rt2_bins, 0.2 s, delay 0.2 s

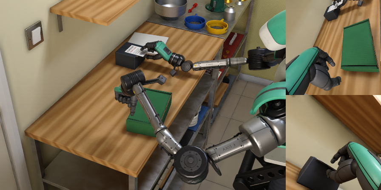R 739 -336 920, 93 -1 -38, 38 0 93, 9, tips 16 29 124, 16 63 125, 6 44 75, -10 40 67, -21 39 59. L 564 157 981, -1 1 -100, -63 78 1, 19, tips 15 -23 125, 15 -70 125, 7 -43 74, -10 -40 66, -21 -39 60. Base. Camera 60 1159 1863, 33 -73 -59, -90 -43 2

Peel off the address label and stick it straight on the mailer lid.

0 128 128 128 128 128 128 255 128 131 128 128 126 128 128 128 128 128 128 128 128 128 128 128 128 128 128 128 128 204 128 128 128 128 128 128 128 128 128 128 128 128 128 128 128 128 128 128
